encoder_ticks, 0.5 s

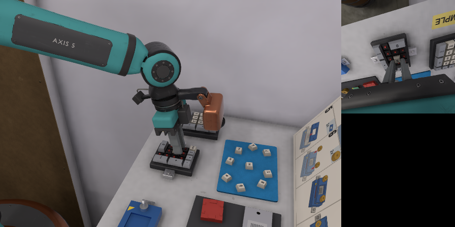R joints -14 -4 117 -7 57 33, 616 115 44, 20 -5 -98, 27 96 0, 15. Camera 623 -497 566, -4 82 -57, 100 3 -1
1889,1999,3381,1968,2691,2426,15

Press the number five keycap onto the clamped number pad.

1888,2001,3387,1968,2684,2428,12
